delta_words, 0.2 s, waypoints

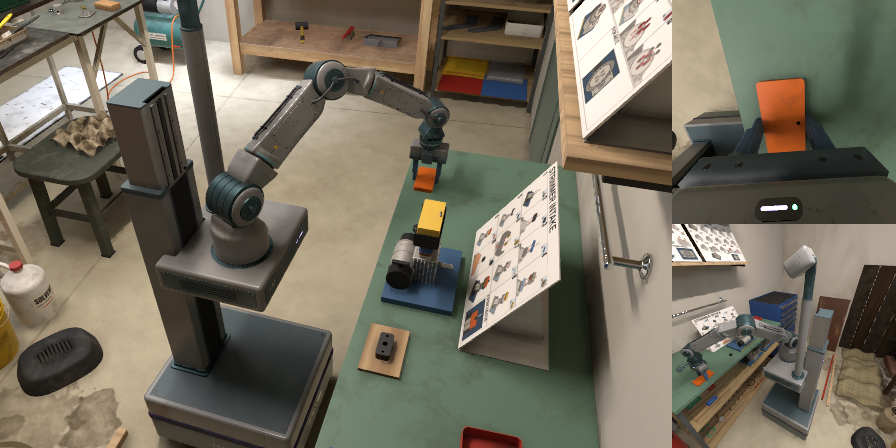R 280 972 1414, -1 100 1, 96 1 -28, 59. Base. Camera 987, 0 63 77, 100 0 0

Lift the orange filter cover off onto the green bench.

R down 1 open 19 B500500500
